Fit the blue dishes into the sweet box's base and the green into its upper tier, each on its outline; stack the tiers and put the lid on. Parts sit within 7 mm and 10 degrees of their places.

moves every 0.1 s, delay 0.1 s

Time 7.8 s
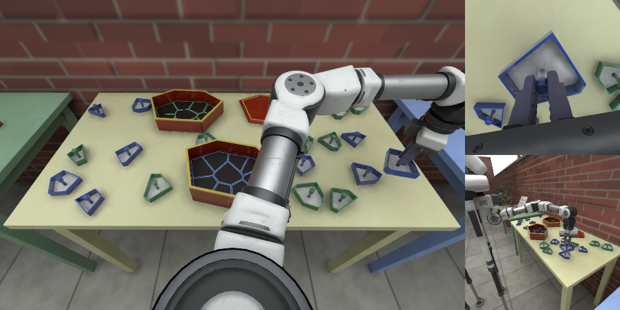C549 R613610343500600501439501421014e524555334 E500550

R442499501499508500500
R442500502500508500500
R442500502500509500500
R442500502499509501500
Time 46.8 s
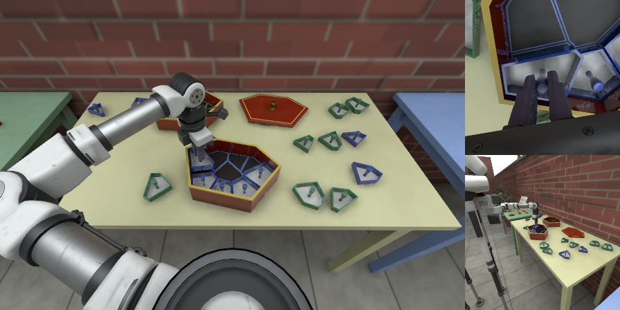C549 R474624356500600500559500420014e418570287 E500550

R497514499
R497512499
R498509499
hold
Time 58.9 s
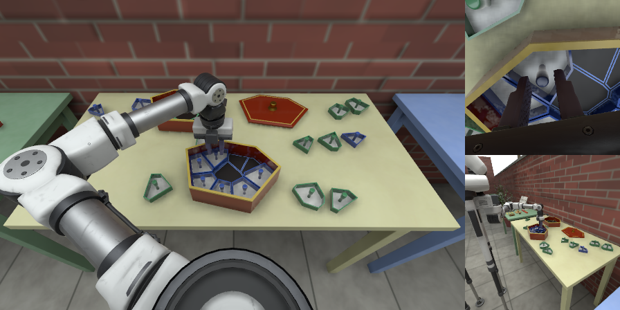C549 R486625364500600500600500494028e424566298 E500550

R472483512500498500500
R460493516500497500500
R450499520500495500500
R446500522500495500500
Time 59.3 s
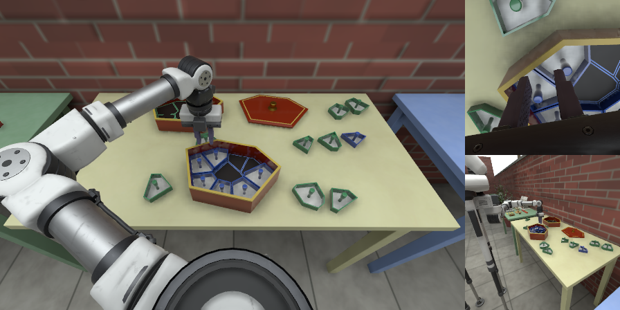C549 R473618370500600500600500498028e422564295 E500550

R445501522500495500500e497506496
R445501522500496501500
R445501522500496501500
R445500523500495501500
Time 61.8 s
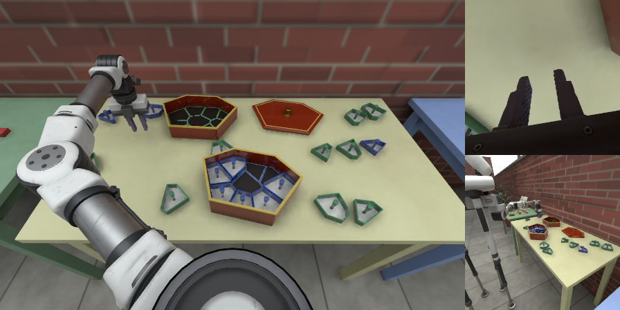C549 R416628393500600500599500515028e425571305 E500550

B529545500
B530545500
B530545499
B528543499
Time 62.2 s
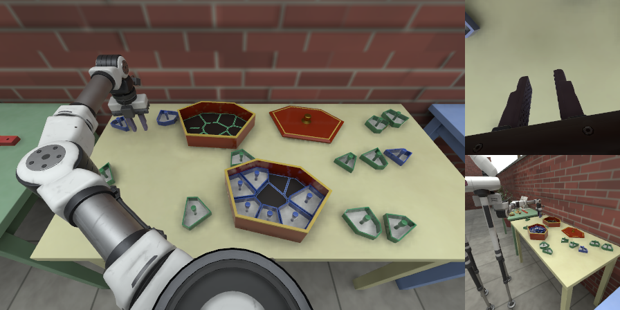C549 R416628393500600500599500515028e425571305 E500550

B526541499
B524538500
B522534500
B520529500
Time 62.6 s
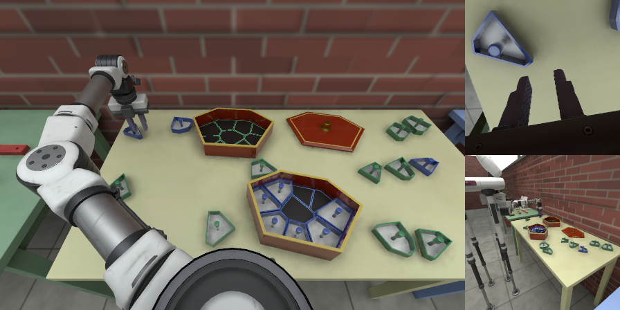C549 R416628393500600500599500515028e426571305 E500550

B516524499
B512519499
B508512500
B504506500
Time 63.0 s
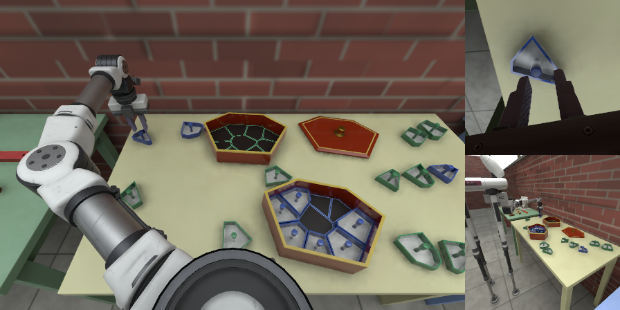C549 R416628393500600500599500515028e428571303 E500550

hold
hold
hold
hold
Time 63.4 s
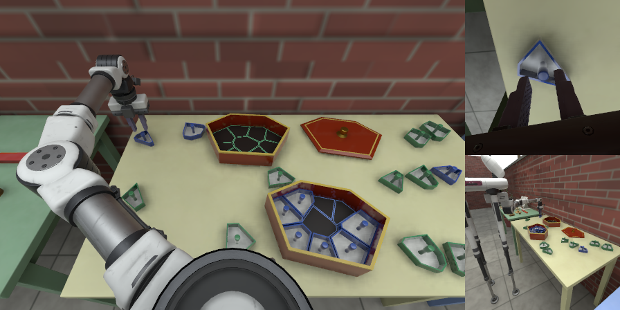C549 R416628393500600500599500515028e428571304 E500550

R500503500
R500506499
R500513499
R500519499
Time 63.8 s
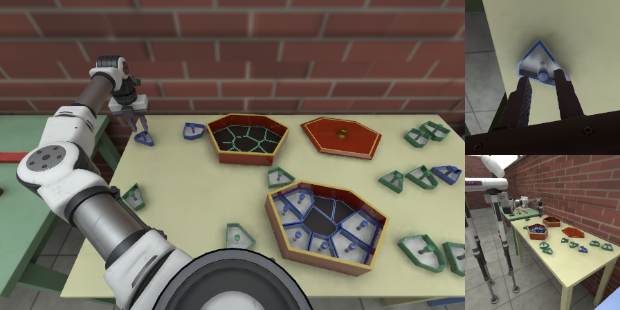C549 R416629393500600500599500515028e427572303 E500550

R501518499
R500512499500500500472
R500506500
R500504500
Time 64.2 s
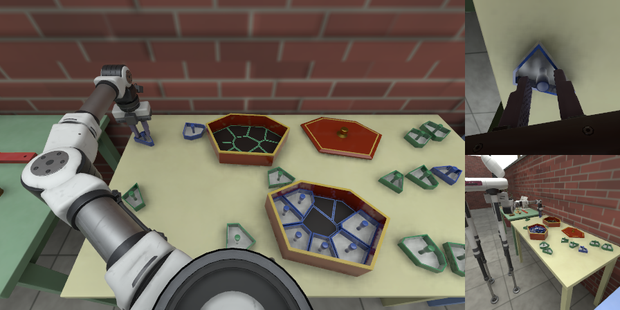C549 R416635392500600500599500515028e427575303 E500550

hold
hold
hold
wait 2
R500492500
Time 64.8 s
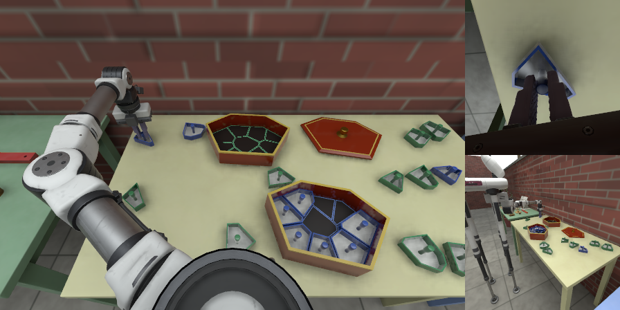C549 R416636392500600500599500515014e427575303 E500550

R500481500
R501462499
R504449498500501500500
R515446493500505500500
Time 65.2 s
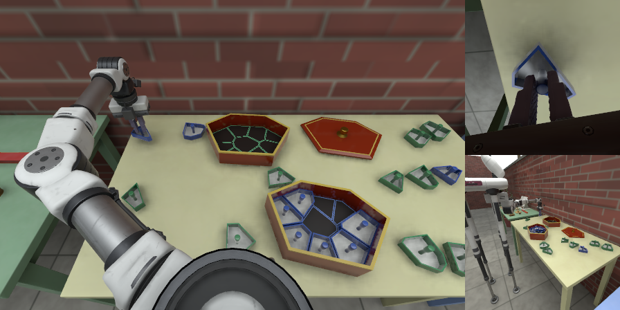C549 R417623392500600500599500514014e427568302 E500550

R528455487500508500500
R540472480500512500500
R548486477500514499500
R553496475499515499500
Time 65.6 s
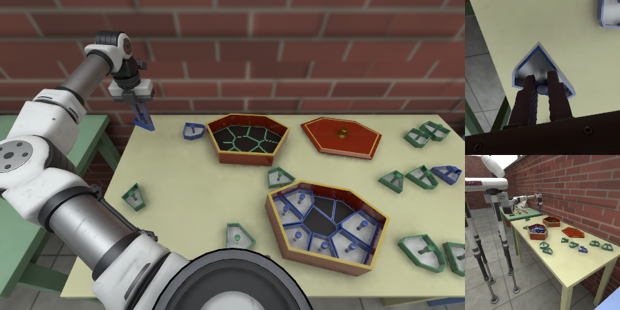C549 R431610385499600501600501499014e423561296 E500550

R554499474499515499500
R555500474500516500500
R555500474500516499500
R555501474499516499500
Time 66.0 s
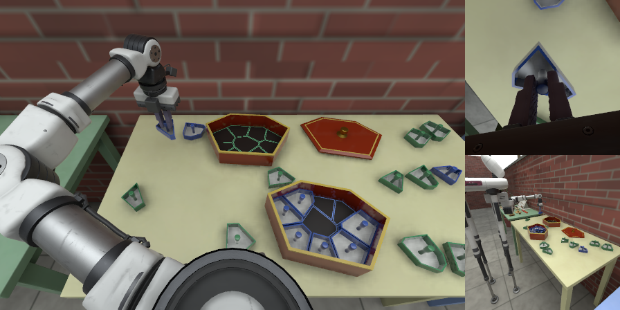C549 R453610375499600501597501478014e421560291 E500550

R554501474499515499500e500503501
R554500474500515500500
R555500474500515500500
R555500475500516499500
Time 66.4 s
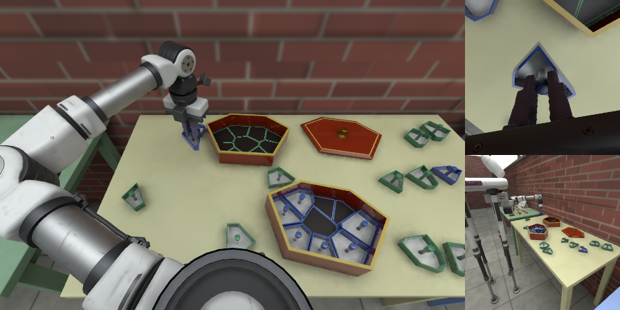C549 R474610364499600500591501458014e421560292 E500550

R555500475500516499500
R554500475500516499500
R554500474499515500500
R553500474499515500500
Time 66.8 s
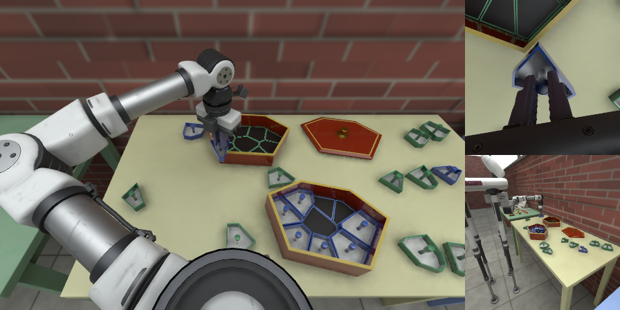C549 R494610355500600501581500441014e424560297 E500550

R554499474500515500500
R553499475500516499500e522500528
R554500475500516499500e527500531
R554500475499516499500e531499532
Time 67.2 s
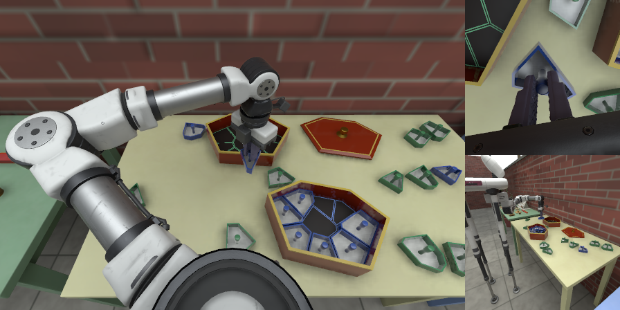C549 R518610344500600500564500423014e435558310 E500550

R554500474500515500500e536497533
R553500474500515500500e539496532
R553500475500515500500
R553500475500516500500
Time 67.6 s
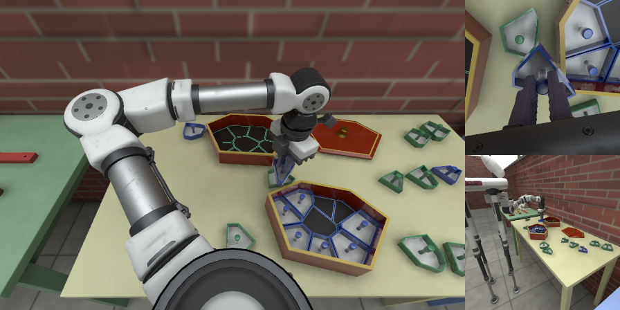C549 R540610333500600500546500411014e451556323 E500550

R554500475500516499500
R554500475500515499500
R553500475499515499500
R551502476500515500500
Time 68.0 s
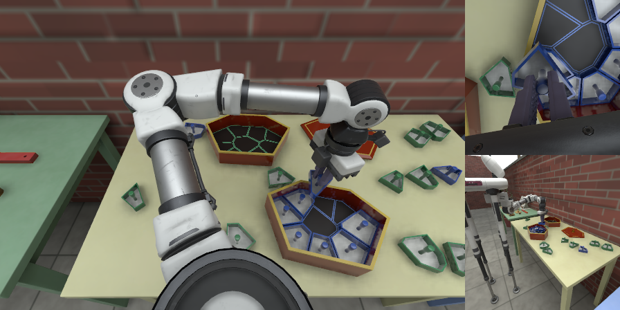C549 R561610323500600500526500403014e472554333 E500550

R547504478500514500500
R535506483500510500500
R522505489500506499500
R510504495500503499500
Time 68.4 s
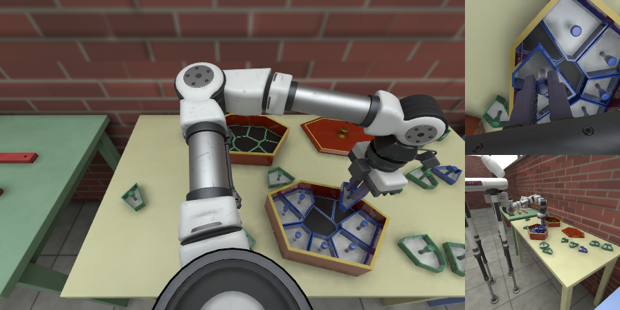C549 R575612316499600500512500401014e487554337 E500550

hold
hold
hold
R501505502
R502511503
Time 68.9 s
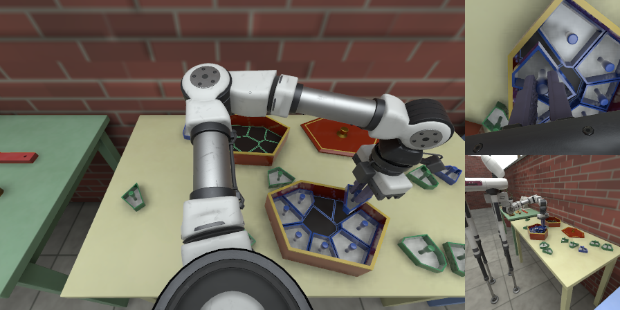C549 R577613316500600500510500400014e490555337 E500550

R502516503
R501517502
R500518501
R500518501e501512502
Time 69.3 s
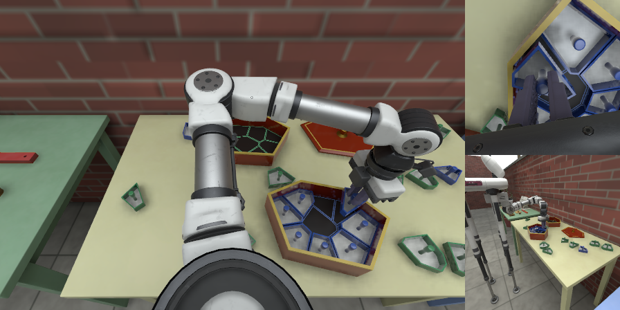C549 R578620317500600500510500400014e490558338 E500550

R500517501
R501517500
R501516499
R502514499
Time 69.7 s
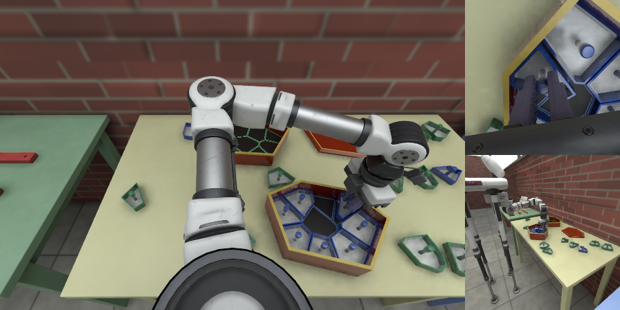C549 R578627317500600500510500400014e491562338 E500550

R502511499
R502508499
hold
R500501500
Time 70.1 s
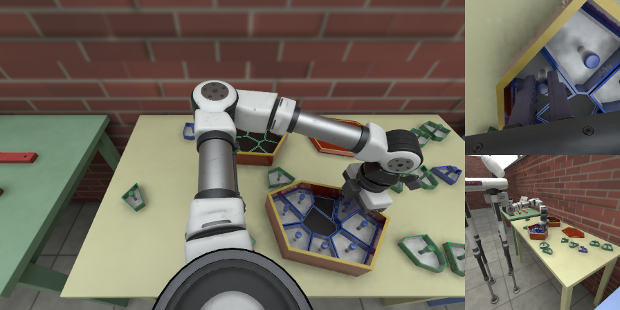C549 R579631316500600500510500401014e492564339 E500550

hold
hold
R500501500500500500515
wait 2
R500498500
R500488500
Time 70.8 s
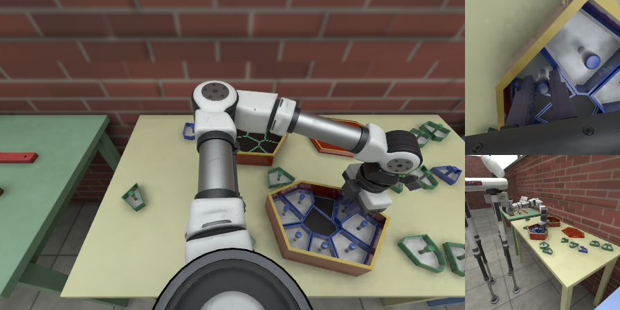C549 R579631317500600500510500400029e492564339 E500550

R499477501
R494471504
R487472509
R475481519
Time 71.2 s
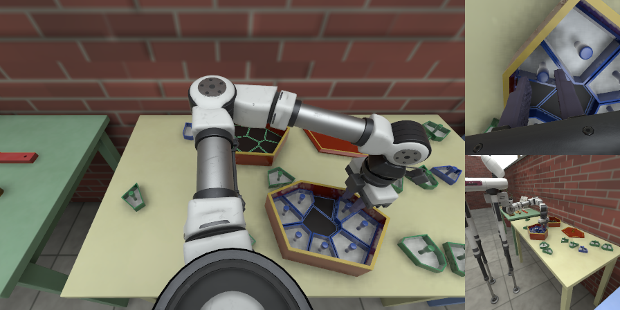C549 R578623317500600500510500400029e490560338 E500550

R464492527
R455499533
R452501535
R451501536
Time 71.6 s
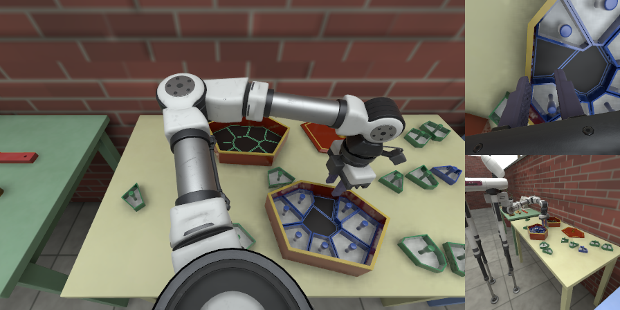C549 R562619328500600500510500400029e470559333 E500550

R451500536e455508481
R451500536
R451500536
R450500536
